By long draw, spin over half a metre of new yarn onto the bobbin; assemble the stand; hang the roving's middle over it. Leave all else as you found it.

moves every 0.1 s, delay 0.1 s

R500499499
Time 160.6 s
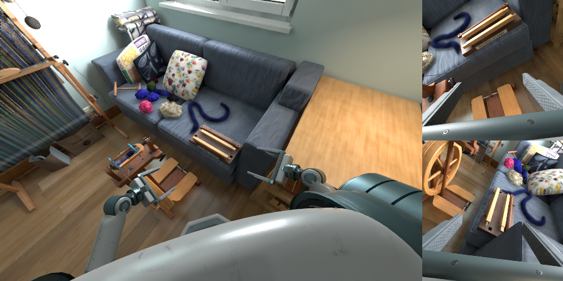C554 R562667339437554556541462583128e625629219 L445686322538566565565531430128e418649194 E484554

R499499500 L500499500
R498499500501499499500
R494500501502497498500
R490500502504494496500e499504508
R486500503505491495500e498506512
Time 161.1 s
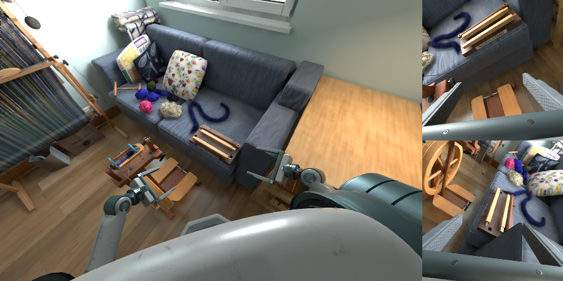C554 R561667339437554556539461583128e625629220 L445686322538567564565531430128e418649194 E484554

R482501504507488493500e498508516
R478501504509485491500e498509520
R474501505511482489500e498510525
R471501506513480488500e498511529
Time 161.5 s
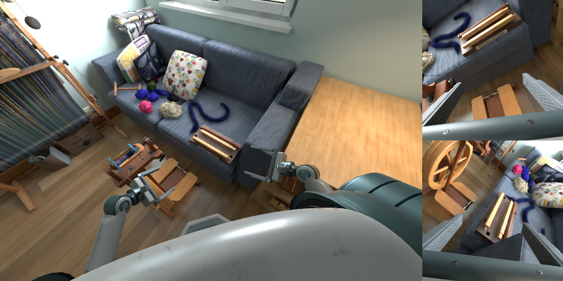C554 R556667341434555551525451584128e625632224 L445686322538567564565531430128e418649194 E484554

R469501506515477486500e498511533
R467501507517474485500e497511537
R466500507519472483500e496511540
R466500507521469482500e496510544
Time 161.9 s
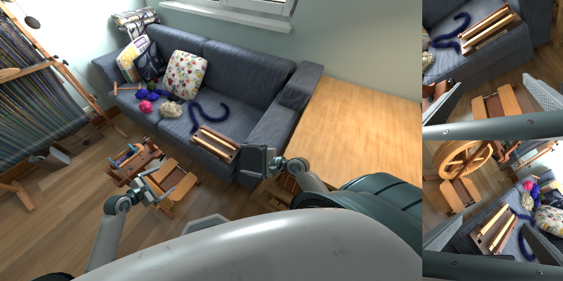C554 R546668343430557543495436577128e624635234 L445686322538567564565531430128e418649194 E484554

R466500507522467480500e496509547
R467500508524465479500e495507550
R469500509526463478500e494505553
R472500510527461477500e495502554
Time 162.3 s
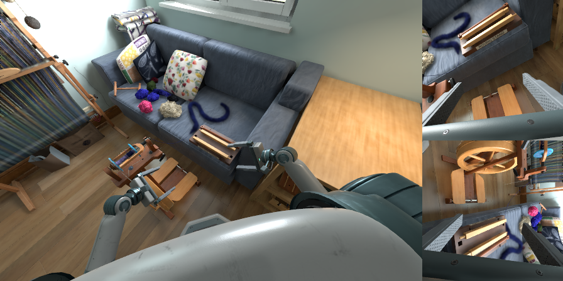C554 R535668346430563533456425550128e623638248 L445686322538567564565531430128e418649194 E484554

R475499511528459477500e495500556
R479498511529458476500e494497557
R484497513529457475500e495494558
R489497515530456474500e495491558
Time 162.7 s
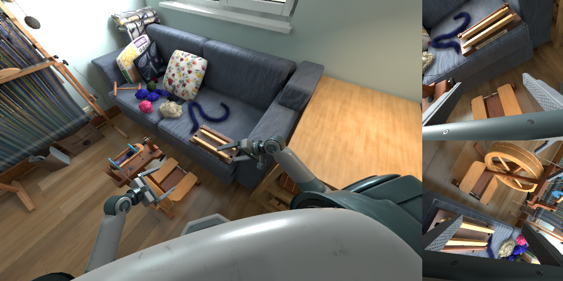C554 R527668349435572523426433499128e621639265 L445686322538567564565531430128e418649194 E484554

R494496518529455473500e494488559
R499495521529455472500e494485558
R504493523528455471500e494481557
R509491525527455470500e495478556
